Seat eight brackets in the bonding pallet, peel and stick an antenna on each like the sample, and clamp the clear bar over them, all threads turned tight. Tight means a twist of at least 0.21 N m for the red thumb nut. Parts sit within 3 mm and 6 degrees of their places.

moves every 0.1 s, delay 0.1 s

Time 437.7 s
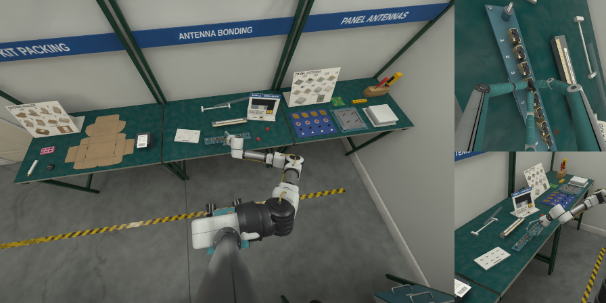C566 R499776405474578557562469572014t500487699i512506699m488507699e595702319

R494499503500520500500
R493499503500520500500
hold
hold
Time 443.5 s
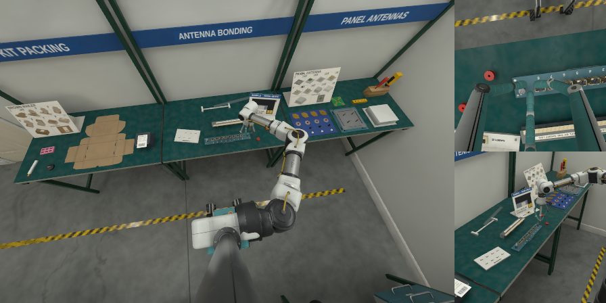C566 R540766409500600495412503548015t500486699i512507699m488507700e587666338

Rt500497500i503501500m497501499
Rt500492500i507504500m493504499
Rt500487500i512507500m488507499
Rt500484500i514508500m486508500
Rt500484500i515509500m485509500
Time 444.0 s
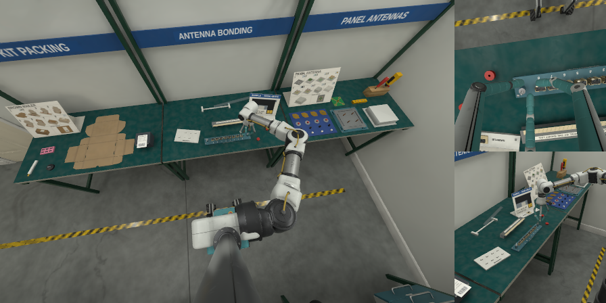C566 R540766409500600495412503548031t500477699i519511699m481511699e587666338

Rt500484500i515509500m485509500
Rt500484500i515509500m485509500
Rt500483500i515509500m485509500
Rt500483500i515509500m485509500
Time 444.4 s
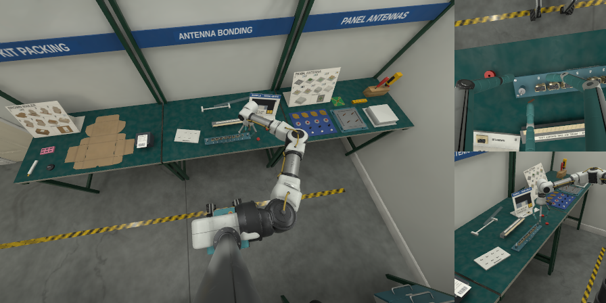C566 R540766409500600495412503548075t500456699i538522699m462522699e587666338

Rt500483500i515509500m485509500
Rt500483500i515508500m485508500
Rt500483500i515508500m485508500
R499501499t500484500i515508500m485508500
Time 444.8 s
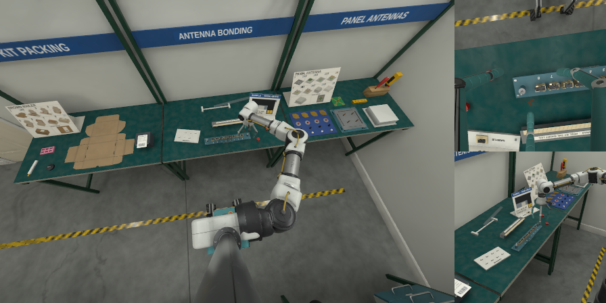C566 R540766409500600495412503548121t500433699i558534700m442534699e587667338

R500513499t500484500i515509500m485509500
R500526499t500484500i515509500m485509500
R500535498t500488500i511506500m489506500
R499537499i505503500
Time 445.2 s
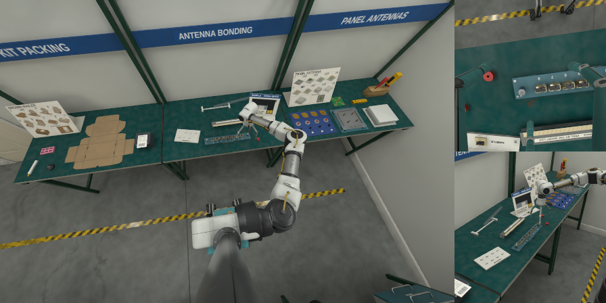C566 R540770409500600495412503548168t500410700i578545700m422545700e586668338

R499533499e487517501
R499527499
R499517499
R499509498
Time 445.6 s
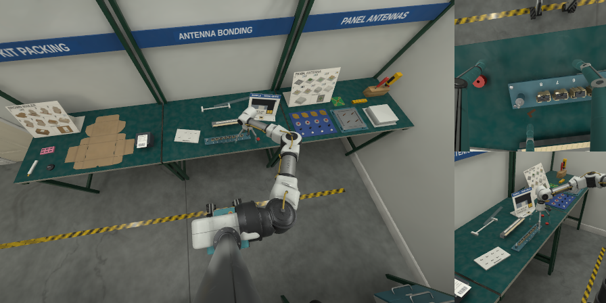C566 R540781409500600494412503548175t500404699i584548700m416548700e583674338

hold
hold
hold
hold
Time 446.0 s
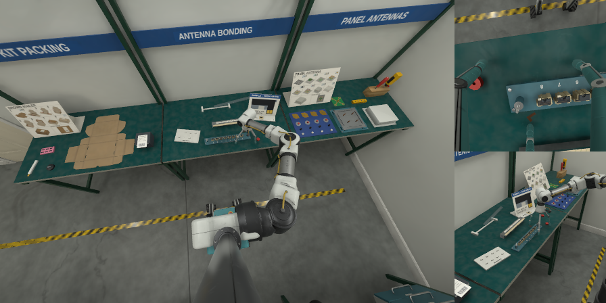C566 R540784409500600495412503548175t500404699i584548700m416548700e582675338

R499501499
R499503498
R499505498
R499505499
R499504499
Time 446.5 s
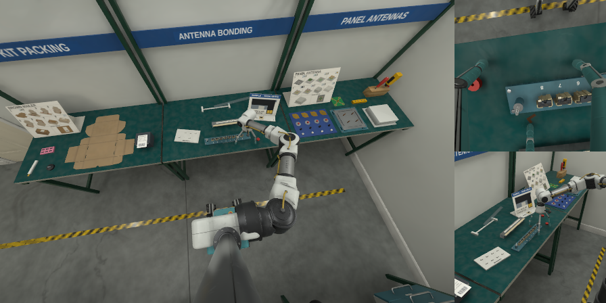C566 R540785409500600495412503548175t500404699i584548700m416548700e582676338

R499503499
hold
R500502498
Rm501501500
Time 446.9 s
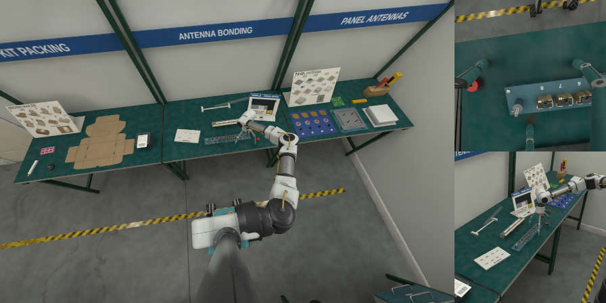C566 R540786409500600496412502548175t500404699i584548700m416548699e581677338

hold
R500500498
R500498498
R499496499
R499495499
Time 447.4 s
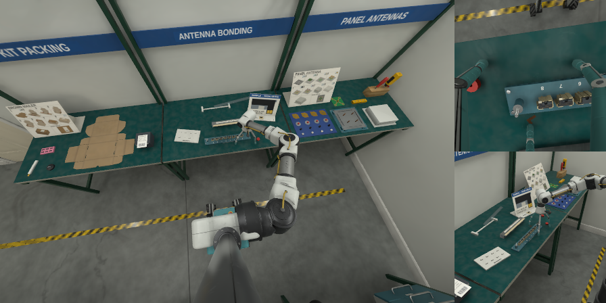C566 R540786409500600496412502548175t500404699i584548700m416548699e582677338

R499493499
R499493498
R500493498
hold
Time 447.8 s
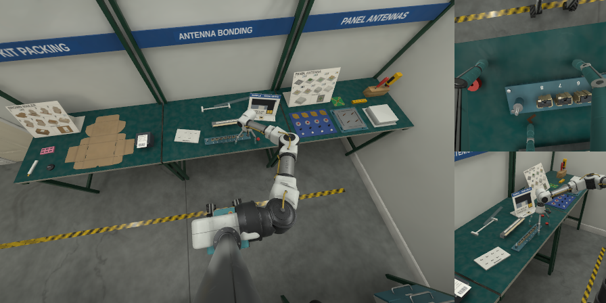C566 R540785409500600495412503548175t500404699i584548700m417549699e582676338

hold
R499498499
hold
hold
